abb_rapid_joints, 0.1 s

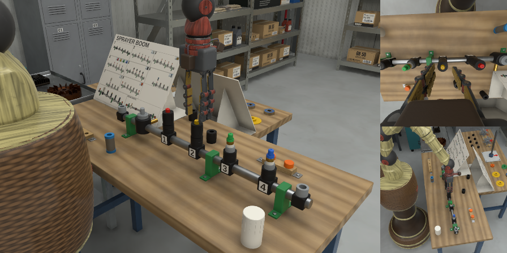R joints 9 8 38 102 0 31 158, 500 -72 181, 0 0 -100, -22 98 0, 49. Torso joints 313. Base. Camera -4 -799 558, 50 75 -43, 83 -55 0
MoveAbsJ [8.8,7.8,38.4,102.3,-0.1,31.5,158.5], vmax, fine, tool0;
g_MoveTo 48.8;
Set_torso [313.1];
Set_base [0.0,0.0,0.0];

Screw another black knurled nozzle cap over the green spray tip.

MoveAbsJ [6.9,7.8,37.5,101.5,-0.2,33.2,141.4], vmax, fine, tool0;
g_MoveTo 75.8;
Set_base [0.0,-0.1,0.0];
